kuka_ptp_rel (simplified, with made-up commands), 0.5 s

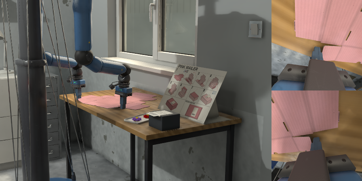R joints -1 -8 86 4 -78 -2, 368 -198 777, 0 6 -100, 4 -100 -6, 0. L joints -1 -11 89 3 -78 3, 349 197 777, 0 -6 -100, 5 -100 6, 0. Torso joints 803. Base. Camera -1270 -1868 1312, 71 68 -18, 69 -72 0

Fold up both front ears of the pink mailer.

R: PTP_REL {A1 2.42, A2 -0.67, A3 5.23, A4 11.24, A5 -6.09, A6 -3.34}
L: PTP_REL {A1 3.01, A2 -0.74, A3 5.15, A4 11.97, A5 -5.02, A6 -4.34}
L: GRIP(0.4)
